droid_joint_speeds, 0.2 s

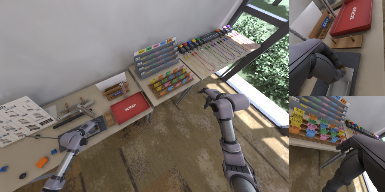R joints 8 35 117 30 -84 15, 500 -399 286, 0 0 -100, 100 0 0, 96, tips 15 -12 123, 26 105 124, 5 106 125, -16 106 122, -40 102 103. L joints -25 35 105 42 -41 -15, 346 405 51, 1 0 -100, -94 33 -1, 9, tips 22 -35 123, 22 -59 124, 5 -60 123, -12 -41 59, -27 -39 54. Torso joints 532. Base. Head 0 63. Camera 223 0 885, 45 0 -89, 0 -100 0

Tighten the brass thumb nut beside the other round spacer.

[-0.01, -0.02, 0.01, -0.02, -0.01, 0.00, 0.00, 0.000, 0.000, 0.000, 0.000, 0.000, 0.000, 0.000, 0.000, 0.000, 0.000, 0.000, 0.000, 0.000, 0.000, 0.000, -0.03, 0.00, 0.01, -0.12, 0.04, 0.19, 0.65, -0.003, 0.048, 0.007, 0.002, -0.030, 0.002, 0.000, -0.028, 0.003, 0.001, 0.001, 0.018, 0.001, 0.002, 0.016, 0.000, 0.000, 0.000, 0.00, 0.00, 0.00]
